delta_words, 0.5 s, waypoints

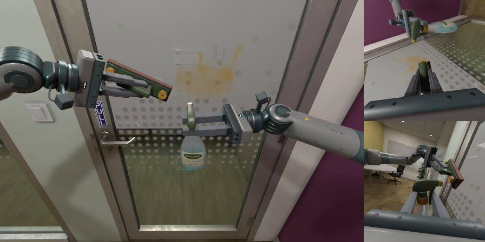R 14 253 407, -100 8 0, -2 -13 99, 41. L -124 166 477, 74 35 57, -42 91 0, 24. Base. Head 0 30. Camera 694, 0 50 86, 100 0 0

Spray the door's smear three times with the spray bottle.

R right 62 down 13 tipnear 2 open 15 L up 1 tipaway 0 close 24 B500500500
